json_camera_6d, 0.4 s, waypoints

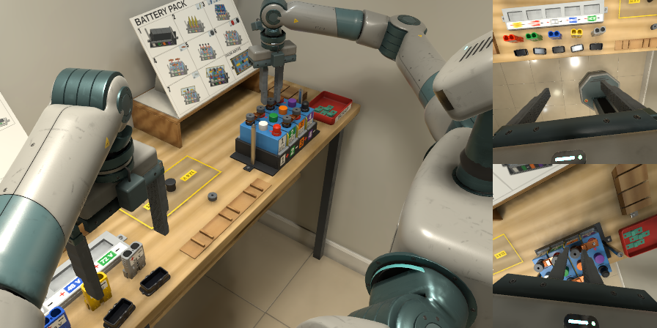R 72 -195 1330, 0 79 62, 93 -23 30, 31. L -171 134 655, 0 79 62, 53 -53 67, 128. Base. Camera 803, 0 -79 -62
{"right": {"position": [0.072, -0.195, 1.330], "rotation": [-0.379, -0.572, 0.727, 0.925, -0.233, 0.299], "gripper": 0.031}, "left": {"position": [-0.171, 0.134, 0.655], "rotation": [-0.851, -0.326, 0.412, 0.525, -0.525, 0.669], "gripper": 0.128}, "base": [0.000, 0.000, 0.000]}

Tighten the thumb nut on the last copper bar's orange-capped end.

{"right": {"position": [0.072, -0.195, 1.329], "rotation": [-0.259, -0.597, 0.759, 0.966, -0.162, 0.202], "gripper": 0.000}, "left": {"position": [-0.171, 0.134, 0.655], "rotation": [-0.851, -0.327, 0.411, 0.525, -0.526, 0.669], "gripper": 0.128}, "base": [0.000, 0.000, 0.000]}
